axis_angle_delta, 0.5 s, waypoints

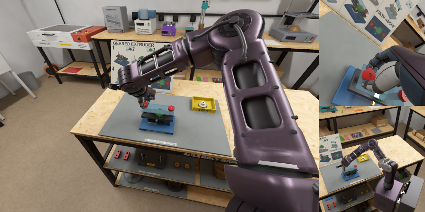R 536 -144 129, -1 1 -100, 73 -68 -1, 21, tips 12 22 104, 20 56 105, 5 56 105, -9 36 47, -18 35 43. Base. Head -24 42. Camera 128 -36 492, 68 -30 -67, -40 -92 0

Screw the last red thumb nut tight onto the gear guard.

position: 0.0 -0.1 0.0; rotation: -0.01 -0.01 -1.00 25.0; gripper: 2.4; thumb: 0.0 -0.2 0.0; index: 0.0 0.3 0.0; middle: 0.0 0.3 0.0; ring: 0.0 0.0 0.0; little: 0.0 0.0 0.0
base: 0.0 0.0 0.0
head: 0.2 0.1
